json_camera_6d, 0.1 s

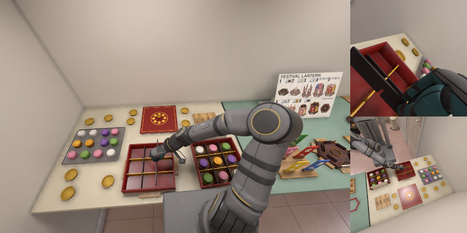R -88 209 683, -13 65 75, -99 -3 -14, 0, tips 13 35 104, 18 45 105, 3 45 105. Base. Head -5 48. Camera 732, 0 -68 -74
{"arm": {"position": [-0.088, 0.209, 0.683], "rotation": [0.067, 0.761, -0.645, -0.989, -0.034, -0.143], "gripper": 0.000, "thumb": [0.013, 0.035, 0.104], "index": [0.018, 0.045, 0.105], "middle": [0.003, 0.045, 0.105]}, "base": [0.000, 0.000, 0.000], "head": [-0.081, 0.830]}

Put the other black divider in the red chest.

{"arm": {"position": [-0.087, 0.215, 0.690], "rotation": [0.087, 0.758, -0.646, -0.986, -0.028, -0.165], "gripper": 0.000, "thumb": [0.018, 0.061, 0.090], "index": [0.016, 0.027, 0.097], "middle": [0.004, 0.036, 0.100]}, "base": [0.000, 0.000, 0.000], "head": [-0.083, 0.830]}
